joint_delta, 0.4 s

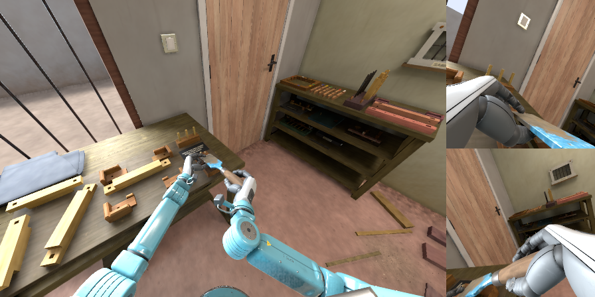R joints 12 15 -53 121 -57 -83 135, 460 -96 139, 85 33 -42, 41 -90 12, 25, tips 11 22 124, 21 61 124, 4 64 125. L joints 27 0 -28 68 -28 -6 107, 625 -5 67, 49 -81 -33, -87 -44 -21, 16, tips 16 -26 125, 14 -70 126, 7 -44 74. Torso joints 316. Base. Head -9 43. Camera 142 -13 577, 73 -11 -68, -15 -99 0

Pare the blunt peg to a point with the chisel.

R508515499531526485467485t504525493i499488496m500492497 L496506491528499466487492t490498499i500513497m500500500 B500500500
